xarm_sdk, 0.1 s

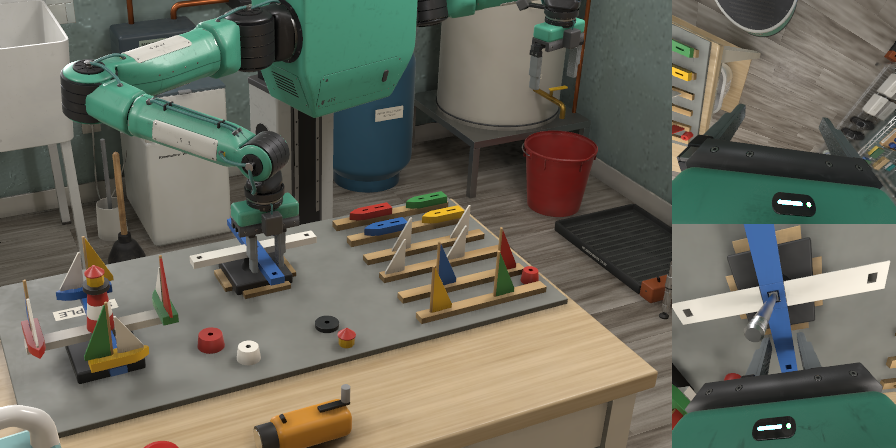R 481 -496 917, 1 -1 -100, 24 97 0, 38. L 470 261 1095, 0 1 -100, 0 100 1, 110. Base. Camera 1748 -1349 1833, -68 55 -48, 62 78 1
right.set_servo_cartesian([481.1, -496.4, 916.5, -179.8, 0.6, 165.9])
right.set_gripper_position(293)
left.set_servo_cartesian([470.4, 260.9, 1094.6, 179.6, -0.2, -180.0])
left.set_gripper_position(850)
base.move(0.0, 0.0, 0.0)

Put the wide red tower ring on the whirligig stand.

right.set_servo_cartesian([480.9, -497.0, 917.2, -180.0, 0.4, 165.9])
